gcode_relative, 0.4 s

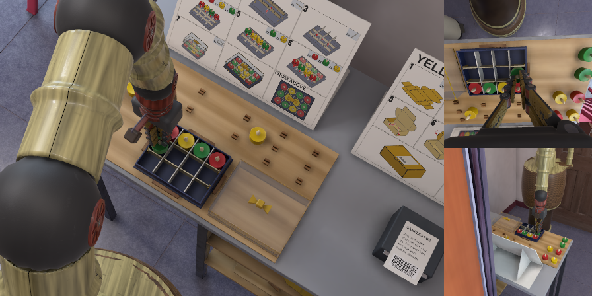R 505 5 67, 0 0 -100, 34 94 0, 9. Camera 2 -177 1347, 37 3 -93, 20 -98 5

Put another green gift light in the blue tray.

G91 G1 X-0.4 Y-0.4 Z-8.5 A0.0 B0.0 C0.0 S6.0
